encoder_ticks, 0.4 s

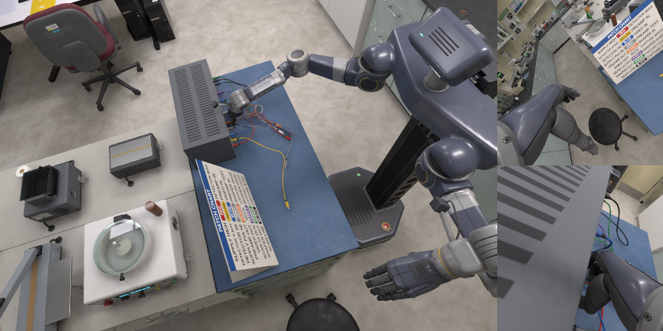R joints 41 81 -86 56 53 -87 117, 631 -401 912, 24 18 -95, -10 -97 -21, 12, tips 18 28 107, 18 66 108, 6 44 74, -10 40 65, -21 39 59. L joints 81 98 -30 87 90 -113 9, 377 432 1260, 0 0 -100, -100 0 0, 96, tips 15 12 123, 21 -106 124, 4 -106 125, -13 -107 122, -28 -104 102. Torso joints 566. Base. Camera 640 438 1994, -2 -47 -88, -96 26 -12
2515,2972,1064,2680,2655,1057,3377,12,18,28,107,18,66,108,6,44,74,-10,40,65,-21,39,59,2972,3164,1703,3032,3071,760,2146,96,15,12,123,21,-106,124,4,-106,125,-13,-107,122,-28,-104,102,566,0,0,2048

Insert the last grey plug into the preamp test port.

2582,3031,1079,2896,2687,970,3386,12,18,28,106,18,66,108,6,44,74,-10,40,65,-21,39,59,2972,3165,1703,3031,3071,760,2146,96,15,12,123,21,-106,124,4,-106,125,-13,-107,122,-28,-104,102,566,0,0,2048
